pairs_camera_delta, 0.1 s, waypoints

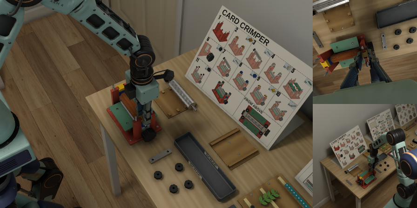R -40 38 1236, 0 62 78, 53 66 -53, 20. Base. Camera 1104, 1 -62 -78

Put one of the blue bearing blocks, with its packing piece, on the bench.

position x=+0 y=-22 z=-28 rotation rx=-0.4 ry=-0.2 rz=+0.2 grip=-20 | base forward=+0 left=+0 turn_left=+0.0
